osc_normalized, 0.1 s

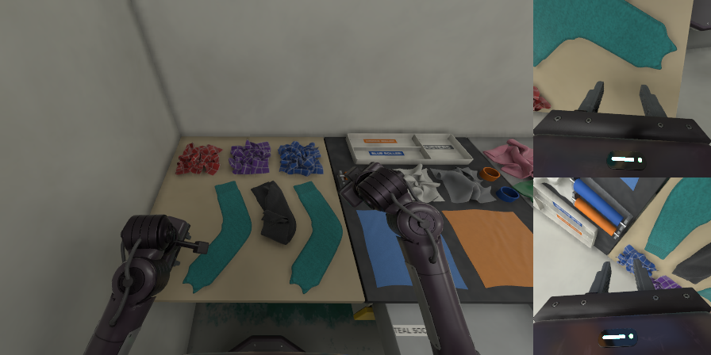R 537 -242 987, 69 -12 -71, -43 73 -54, 36. L 380 230 891, 27 6 -96, -93 27 -24, 58. Base. Head 0 49. Camera 132 0 1466, 66 0 -75, 0 -100 0

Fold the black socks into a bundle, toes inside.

[-0.002, 0.000, 0.001, 0.000, 0.000, 0.000, 0.35, -0.003, 0.001, 0.001, 0.000, 0.000, 0.000, -0.06, 0.002, -0.001, 0.006, 0.000, 0.000]
